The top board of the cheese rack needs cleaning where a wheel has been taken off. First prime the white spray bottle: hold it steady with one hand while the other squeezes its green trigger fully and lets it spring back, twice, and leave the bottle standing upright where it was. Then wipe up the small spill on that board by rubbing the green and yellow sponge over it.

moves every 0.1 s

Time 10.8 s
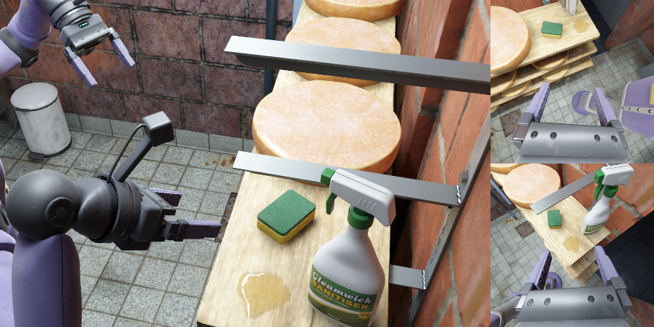C542 R486612351566559546565486425068e446633305 L446618435555566449431503428068e387627478

R498499500 L498500500
R500502501500501500500
R504506501501502500500
R510512502502504500500
R517520503503507500500
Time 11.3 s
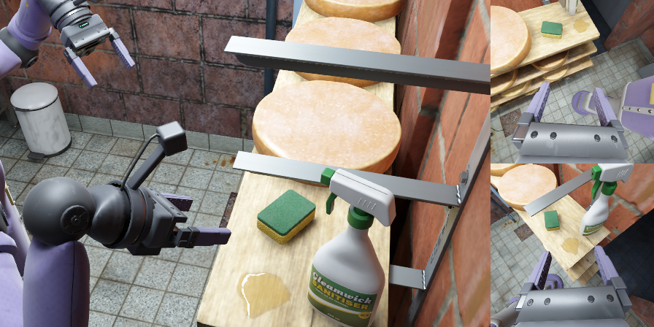C542 R491616352568558544561488422068e445636305 L446618435555566449431503428068e387627478

R524527505503510500500
R529532508503513501500
R529534510502514502500
R527534511502515503500
R523531513501517503500
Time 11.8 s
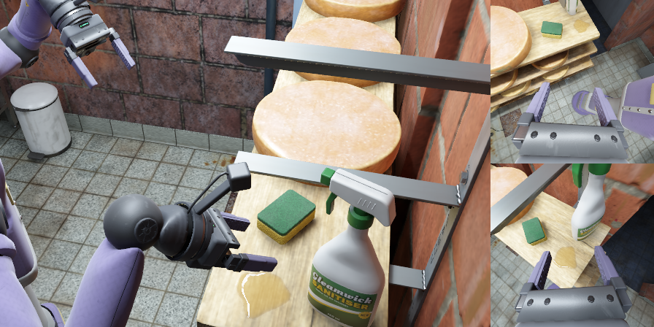C542 R507635357575560528540494408068e444640307 L446618435555566449431503428068e387627478

R518526514500517503500
R513522514500517502500
R509519511501518501500
R506515509501518499500
R504512511501517497500
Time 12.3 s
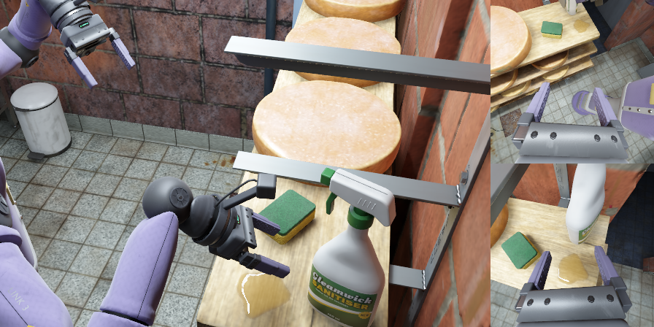C542 R514646364579561503507495400068e454634312 L446618435555566449431503428068e387627478

R502510511500517496500e515523532
R500509511500516495500e516505525
R499507510500515493500e519483517
R499507507500514492500e520472514
R499507504500514492500e519470517
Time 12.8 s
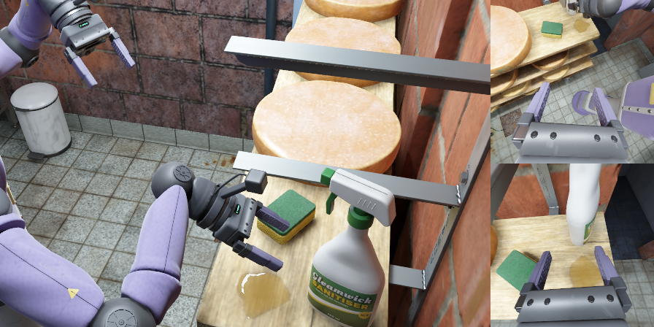C542 R516651369584551479477497403068e463633323 L446618435555566449431503428068e387627478

R499507502499515492500e518475523
R499506503498515491500e516483528 L498499500
R499506504497514491500e513490530
R498505503497512491500e509497529
R498504502497511491500e506501525
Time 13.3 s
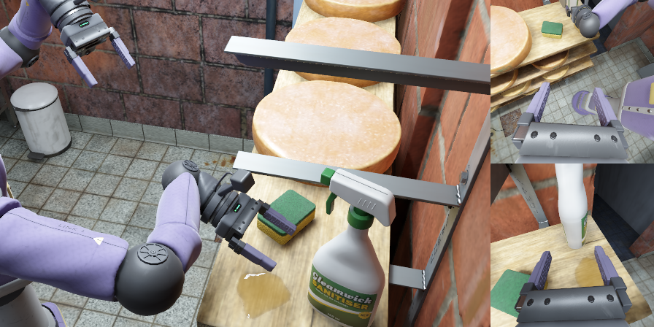C542 R516654371582534455452499412068e471624336 L446618436555566449431503428068e387627478

R498503502497508493500e505498523
R497502501498505496500e504493517
R498501500499503498500e503491512
R499500499
hold
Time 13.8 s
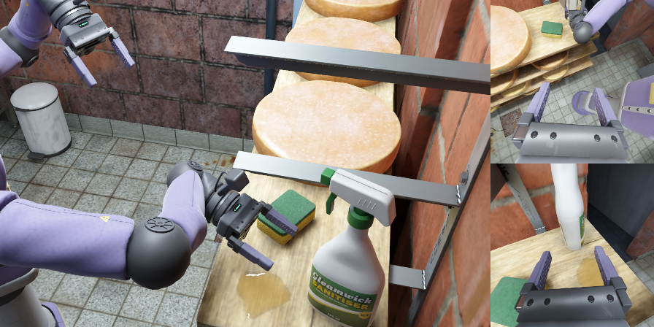C542 R516655371581527448446500416068e473622344 L446618436555566449431503428068e386627478

hold
hold
hold
R497499499
hold
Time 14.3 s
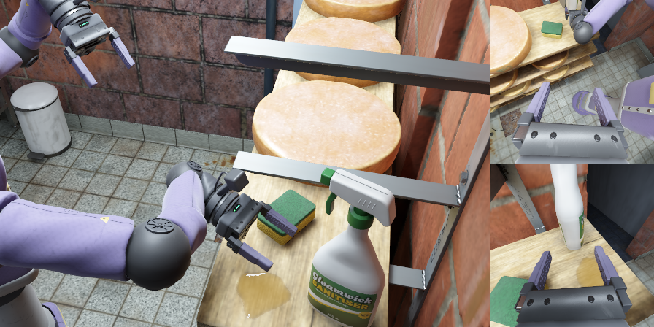C542 R516655371581528448446500416068e473622343 L446618436555566449431503428068e387627478

hold
R498499499500501500500
hold
hold
R503500496500499499500e501493502
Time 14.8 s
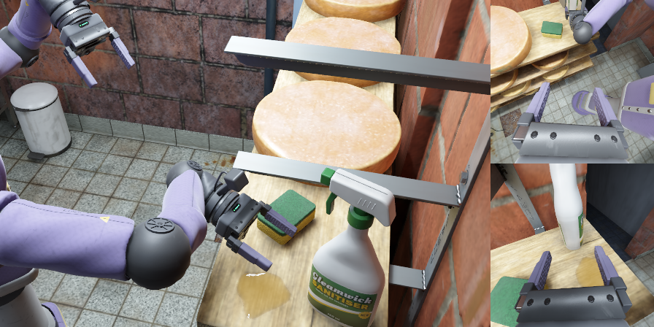C542 R516655371580528447445500416068e473622344 L446618436555566449431503428068e387627478

R510501492e501491501
R519502486499499498500e501490500
R527503480498498497500e500495497
R530504479498499496500e499501495
R529505479498499496500e500503500
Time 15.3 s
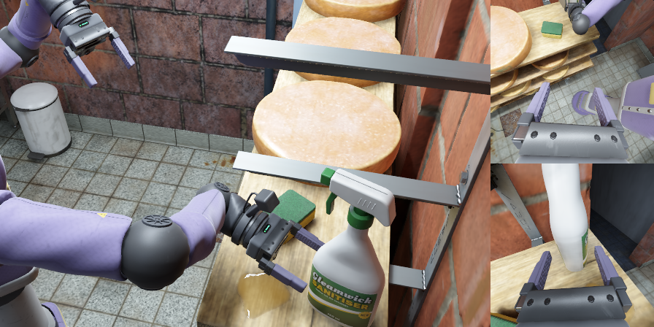C542 R530658362583522448447500415068e473618341 L446618435555566449431503428068e387627478

R525504482498499496500e500506501
R520501486498500497500e500506503
R512501491499500498500
R506500495
hold
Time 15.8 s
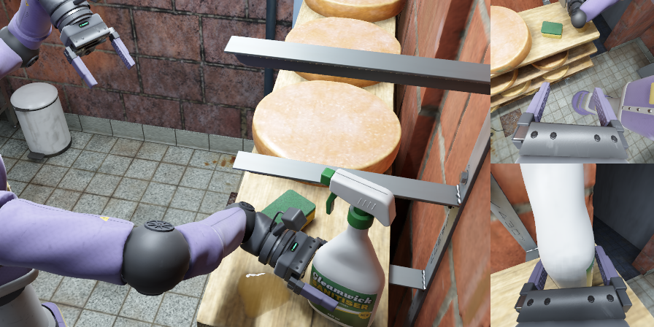C542 R539659356584518448447500415068e473620341 L446618435555566449431503428068e386627478

hold
hold
hold
R498499500500500500460
R498499500500500500460
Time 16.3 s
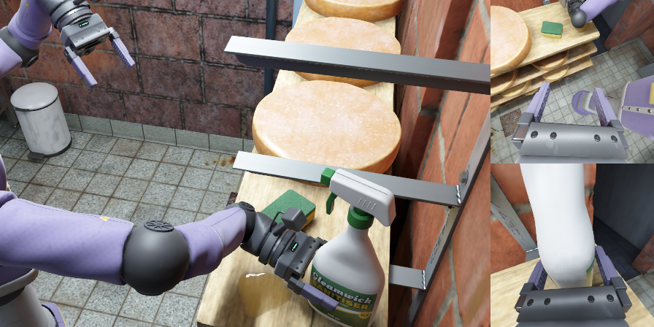C542 R539659356584518448447500415066e473620341 L446618435555566449431503428068e386627478

R498499500500500500460
R498499500500500500460
R498499500500500500490
R498499500500500500490
R498498500500500500490
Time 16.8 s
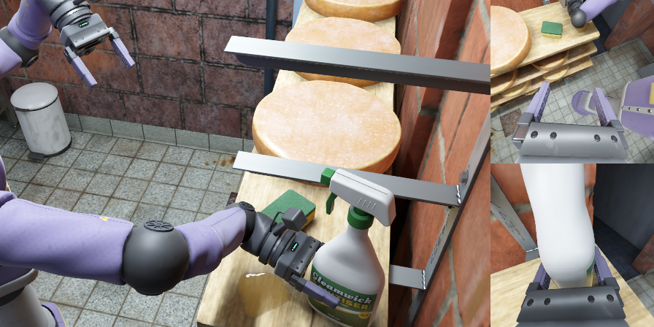C542 R539659356584518448447500415056e473620341 L446618435555566449431503428068e386627478

R497496500
R497492500
R496483499500498499500
R495473498500497499500
R496461496499495499500
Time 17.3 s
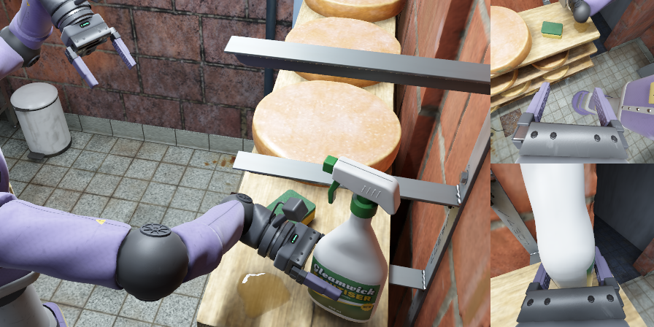C542 R538651356585519451450500413056e472617337 L446618435555566449431503428068e386627479

R498453494499492499500
R499449492500490499500e489471476
R499448491500488499500e485475473
R497450493500486498500e482484471
R495454495501484498500e481497470
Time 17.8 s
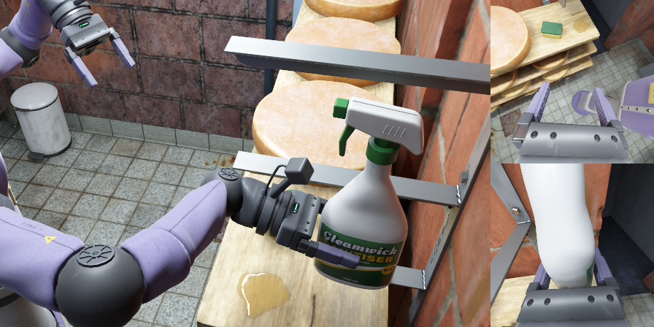C542 R538625352594519473472499404056e464604320 L446618435555566449431503428068e386627479

R493459497501483498500e481509471
R491465498501483498500
R490472499500483499500 L499499498
R488478501500482499500 L501497495
R486485503501482498500 L504494487
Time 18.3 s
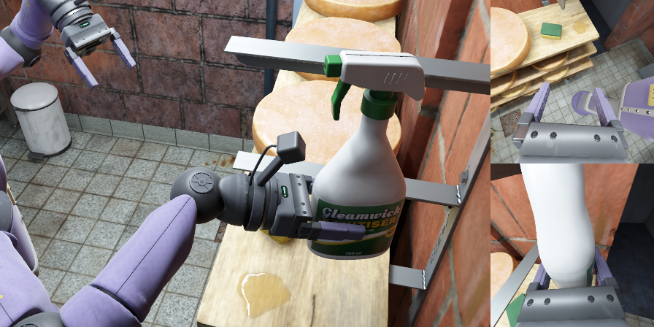C542 R534611352598519507507500400056e452611306 L447617433555566449431503428068e388627478

R484490505501482499500 L508491478499500499500
R482495506501482500500 L514487468
R480499507501483499500 L517484461
R478503508500482499500 L518483458
R476507509500482500500 L519483457499499499500
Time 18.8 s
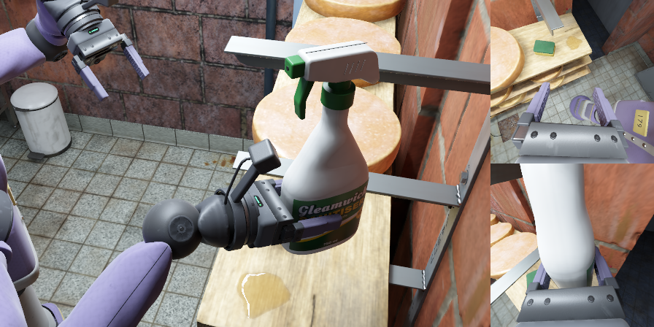C542 R524611355590518540540499409056e443621300 L457609413555566449431503428068e405619471

R472512511501482500500 L519483456
R469516513501482500500 L519483456499498499500
R465519513501483500500 L520484457498498498500
R462523514500483501500 L520484457498497498500
R459527515500484501500e478508495 L520484457497496498500
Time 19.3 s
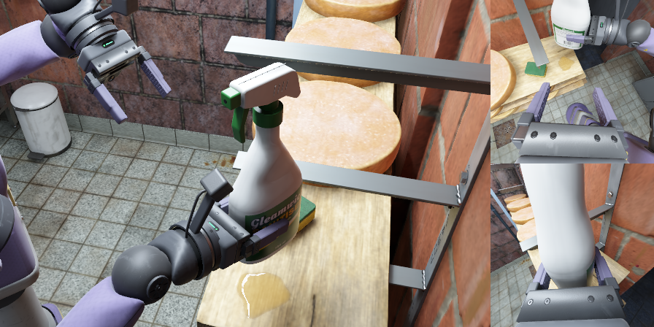C542 R506623362572517567568499427056e431628296 L469601388558564450434502425068e422607454

R458528515501486501500e477509496 L520485458496496497500
R461526514500488502500e481506498 L518486462496496496500
R466522512500491502500e483505499 L515487469496496496500
R474515510500494501500 L511491479497496497500
R483509507500497501500 L506494488498497498500
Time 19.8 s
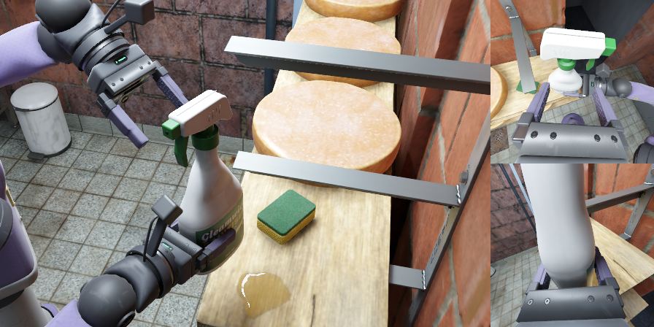C542 R490634367560517578579499439056e418632295 L478595371565558451439501420068e428599437

R491505505 L501497495
R496501503500499501500
R497498502 L498499501
hold
hold
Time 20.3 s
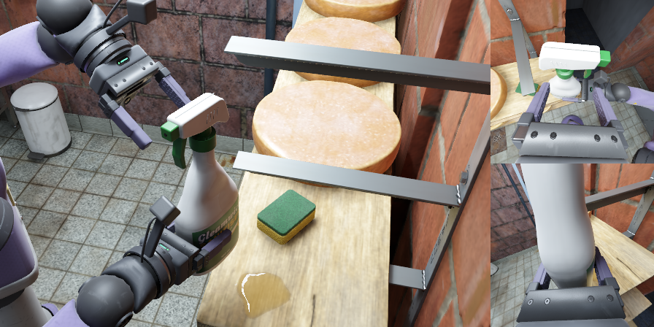C542 R489635368559518579580500440056e417632295 L479595370565558451440500420068e428599436

L499501498
L502503497
R498498502501500499500 L507506494499500500500
R498498502 L510508491
L510510491e502500490
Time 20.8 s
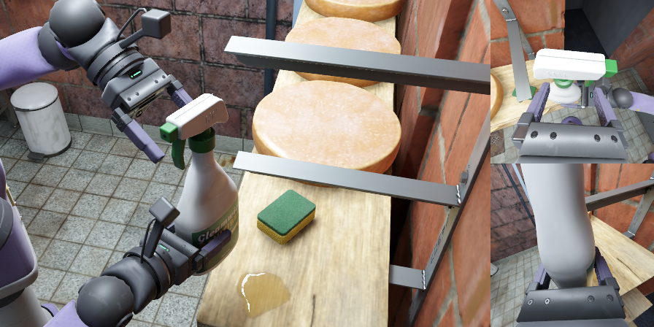C542 R489636368559517579580500440056e417633295 L483598366565557450440499420068e429600433

L510510491e501498490
L509508493e501499490
L506507494e500498492
L503505496e501499492
L501503498e501501494
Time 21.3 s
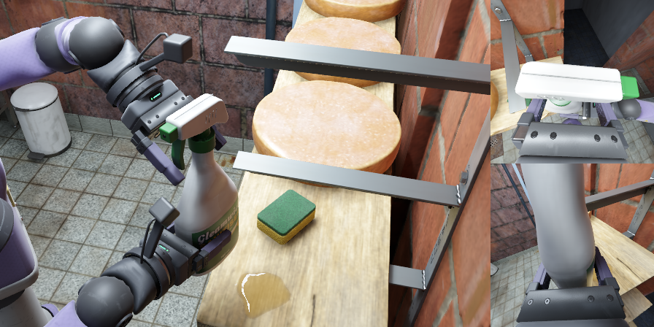C542 R489636368559517579580500440056e417633295 L488602362565557450440500420068e429599429

hold
hold
hold
hold
hold
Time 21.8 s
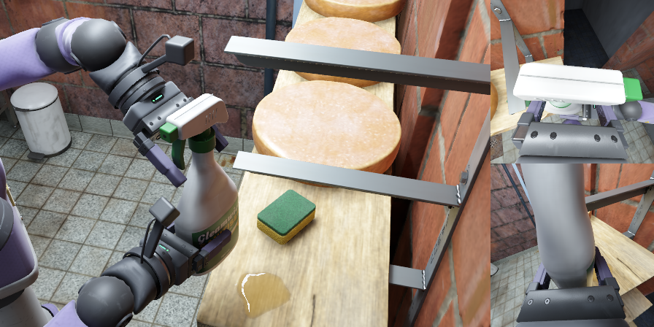C542 R489636368559517579580500440056e417632295 L489603362565557450440500420068e429599429

L495499501
L494499501
hold
hold
L499499504500500499460
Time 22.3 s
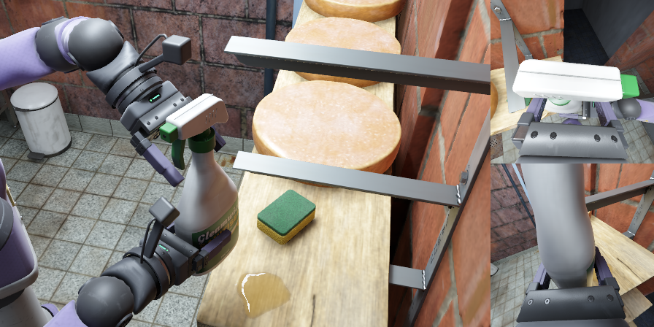C542 R489636368559517579580500440056e417633295 L488602362565557450440500420068e429599429

L501499506500500499460
L500500504500500500460
L497500501499500501490
L496499500499500501490
L496499499499500501490
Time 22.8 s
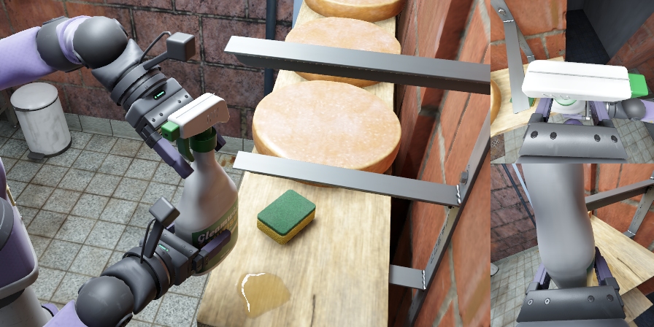C542 R488636368559518579580500440056e417633295 L489602364566557451440501420052e429599430

L496499499499500500490
hold
hold
hold
hold
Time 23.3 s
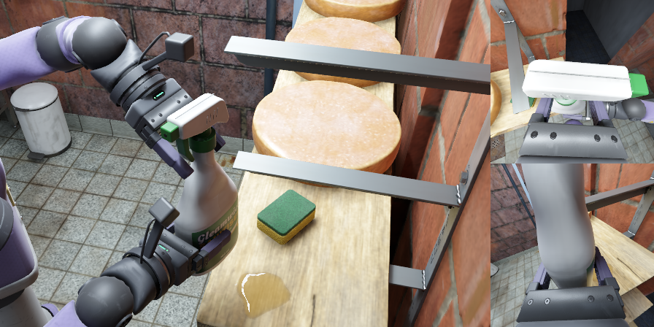C542 R488636368559517579580500440056e417633295 L489602364566557451440501420050e429599430

L494499497499500501517
L492499494
L493500496
L495500498
hold
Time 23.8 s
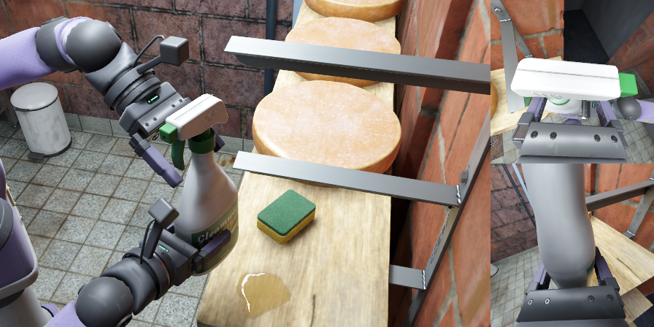C542 R488636368559517579580500440056e417633295 L487603362566557451440500420068e429599430

hold
hold
hold
L499499504500500500460
L501499507500500500460
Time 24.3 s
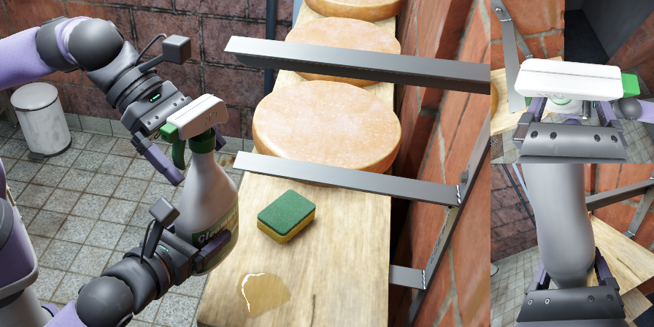C542 R489636368559517579580500440056e417633295 L488602363566557451440500420067e429599430

L501499505500500500460
L499500503500500500460
L496500499499500500490
L495499499499500501490
L496499499499500501490
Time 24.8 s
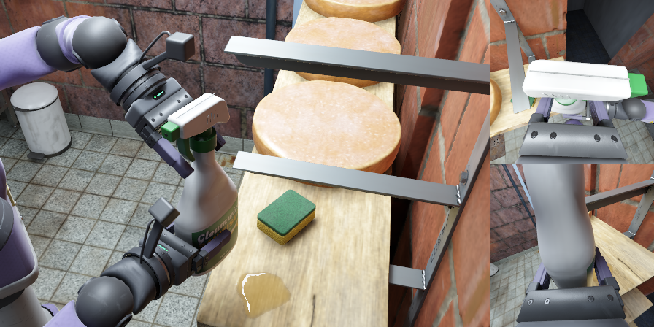C542 R488636368559517579580500440056e417633295 L489602364566557451440501420050e429599430

L496500499499500501490
hold
hold
L494499496499500501517
L491499493
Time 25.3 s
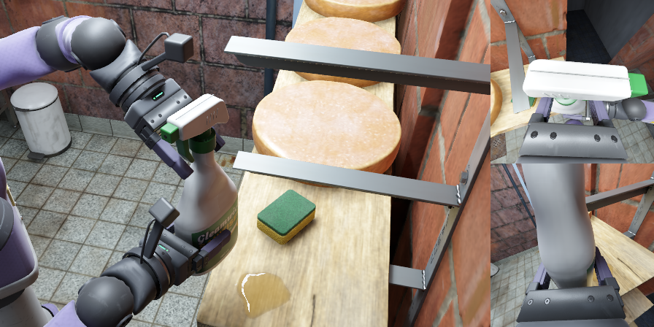C542 R488635368559517579580501440056e417633295 L489602364567557452440502420051e429599430

hold
hold
L494497502
L491495505
R498497501 L485491510
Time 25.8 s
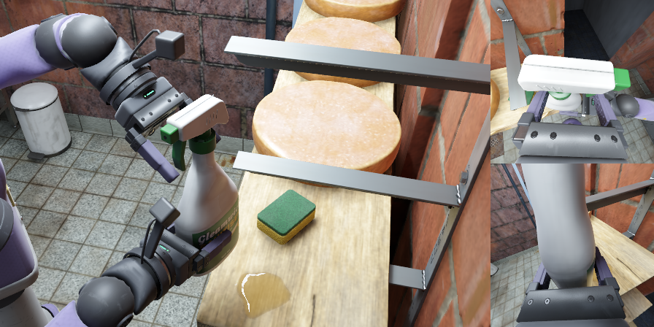C542 R489636368559517579580500440056e417632295 L486601363566557451440500420068e429598431

R501495500500501500500 L479488514
R508490499500503500500 L472487519
R516484496501504500500 L467488523
R526477492501507499500 L464492526
R534472490500510499500e527493503 L463496527
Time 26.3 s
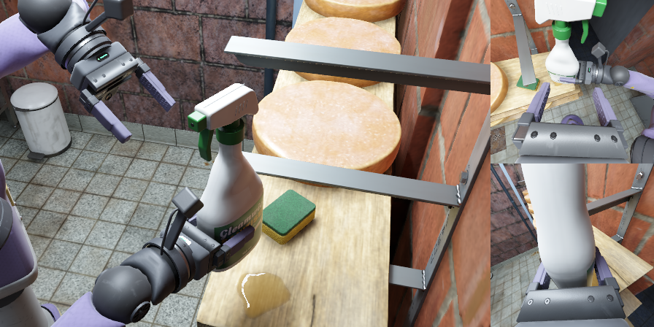C542 R499629365565518573574501433056e423630295 L470595376566556451440500420067e424596444

R538469488500513499500e529494505 L466499525500501501500
R538468486501516498500 L471500520
R534470486501518498500 L479499514
R530473487500518498500 L485499509
R527477487500518498500 L491500504
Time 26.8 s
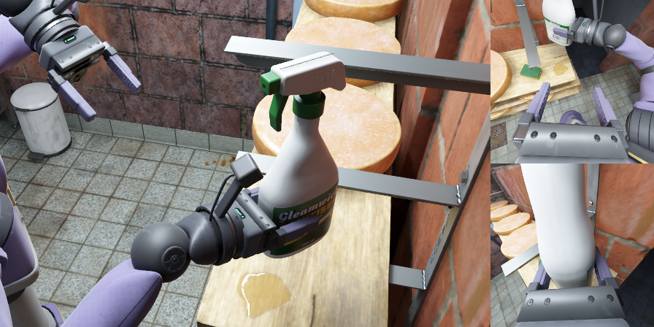C542 R520615357585519550551501414056e438624298 L459595384566557450440500420067e419597454

R523480488500519499500
R520485490500519499500
R518489492500519498500
R516494494500519498500 L497499501
R513498495500518499500
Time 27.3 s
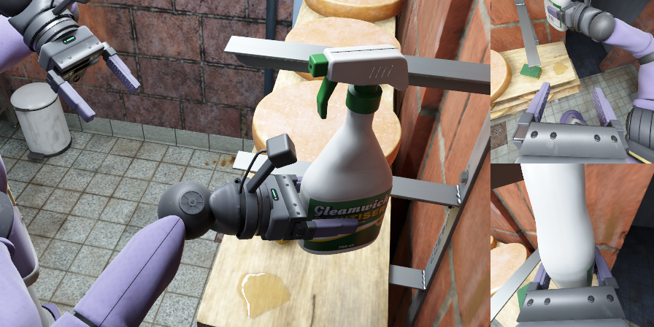C542 R532610352597518517517501401056e448615303 L459595384565557450440500420067e418597455

R511503495500518499500
R509507496499519499500
R507514498499519499500
R505521501500518500500e521483525
R504528503499517500500e521480529
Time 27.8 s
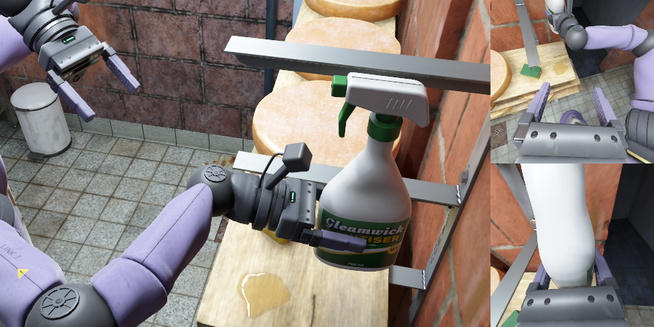C542 R538619351597518483482502402056e458607312 L459595384565557450440500420067e418597455

R502531503499517499500e522485534
R499538505499517499500e523498537
R497544507499516500500e523507541
R496547508499513501500
R495546509499511500500
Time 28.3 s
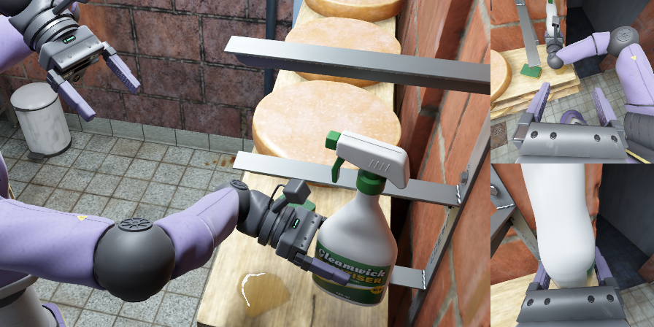C542 R539644355588518455455501411056e470607331 L459595384565557450440500420067e418597455

R495540507499509500500
R495532504499506500500
R497522502500503500500
R498513500
R498505499
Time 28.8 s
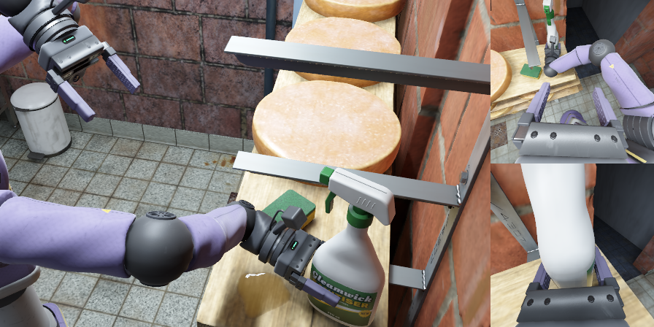C542 R538659356584518449448501415056e473616342 L459595384565557450440500420067e418597454

R498501499
R498499500
hold
R498499500500501500500
hold
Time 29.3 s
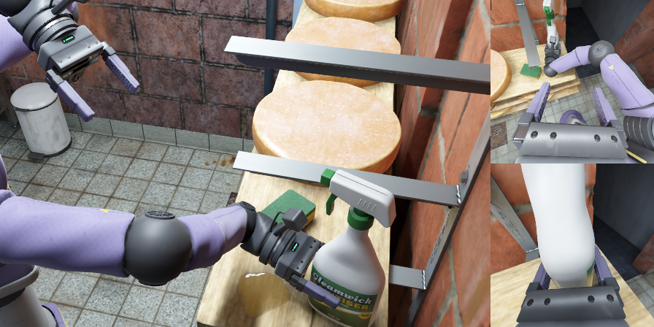C542 R539659356583518448447500415056e473617343 L459595384565557450440500420067e419597454

hold
hold
hold
L498499500
hold
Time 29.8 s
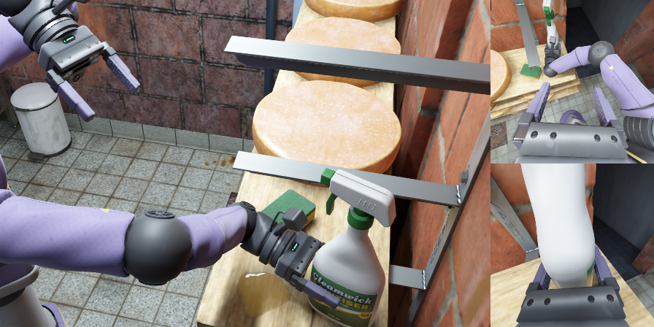C542 R539659356583518448447500415056e473617343 L459595384565557450440500420067e419597454

hold
R497498500
hold
hold
hold
